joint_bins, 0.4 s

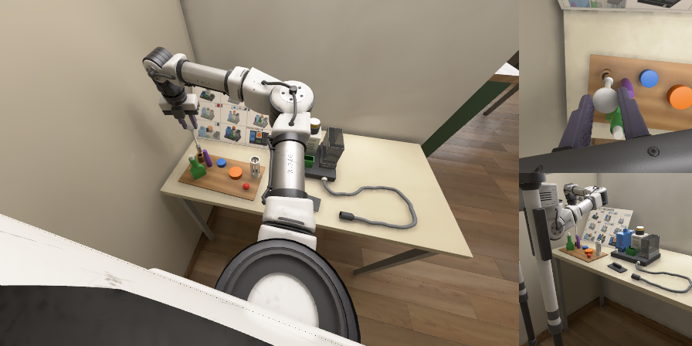R joints -3 104 -89 82 -86 88 67, 683 426 968, 16 7 -98, 32 -95 -1, 29. Torso joints 596. Base. Camera 241 21 1379, 58 17 -80, 28 -96 0

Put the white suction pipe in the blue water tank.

161 140 141 138 141 140 130 60 128 128 128 128
